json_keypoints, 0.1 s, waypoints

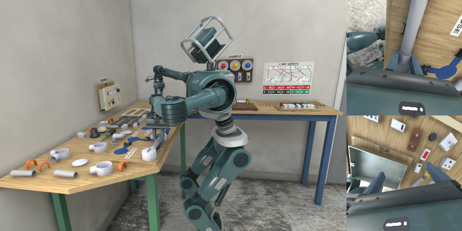R 325 -387 1001, 5 1 -100, 30 -95 0, 110. L 330 155 880, 1 -1 -100, 96 -27 1, 29. Base. Camera 311 1141 1277, -6 -96 -26, -100 7 -4
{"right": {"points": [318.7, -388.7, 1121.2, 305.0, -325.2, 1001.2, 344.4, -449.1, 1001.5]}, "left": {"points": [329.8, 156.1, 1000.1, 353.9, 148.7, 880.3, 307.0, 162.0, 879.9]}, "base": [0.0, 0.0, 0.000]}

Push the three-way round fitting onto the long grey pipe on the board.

{"right": {"points": [319.3, -389.0, 1121.2, 305.9, -325.3, 1001.2, 345.3, -449.2, 1001.5]}, "left": {"points": [330.0, 156.4, 999.2, 360.7, 148.3, 879.4, 301.2, 164.6, 879.0]}, "base": [-0.1, -0.4, -0.001]}
